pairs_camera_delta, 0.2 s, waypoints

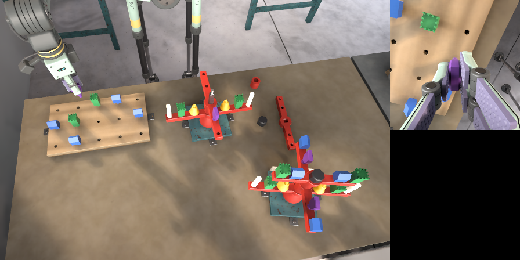R -347 -124 769, -3 46 89, -49 -78 39, 11. Camera 776, 2 -46 -89

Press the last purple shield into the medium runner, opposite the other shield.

position x=+68 y=-8 z=-5 rotation rx=+0.4 ry=-5.2 rz=-11.3 grip=-11
